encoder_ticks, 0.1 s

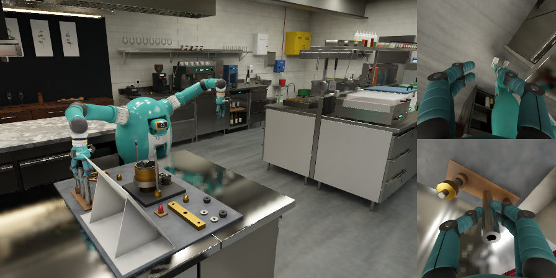R joints 96 98 -100 61 106 -82 -40, 392 -695 125, 4 -12 -99, 94 33 0, 11, tips 0 -13 145, 12 15 146, -12 16 146. L joints 127 98 -104 109 -65 95 -42, 364 385 218, -1 0 -100, 27 -96 0, 40, tips 0 29 145, 12 -28 146, -12 -28 146. Torso joints 487. Base. Camera 1544 -1213 658, -60 74 -30, 78 63 0
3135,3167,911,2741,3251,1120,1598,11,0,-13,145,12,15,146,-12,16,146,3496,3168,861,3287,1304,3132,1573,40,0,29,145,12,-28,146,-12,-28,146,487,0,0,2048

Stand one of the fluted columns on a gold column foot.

3242,3166,871,2719,3236,1059,1578,0,0,2,138,12,3,141,-12,4,142,3502,3172,865,3289,1304,3136,1574,40,0,29,145,12,-28,146,-12,-28,146,486,0,0,2048
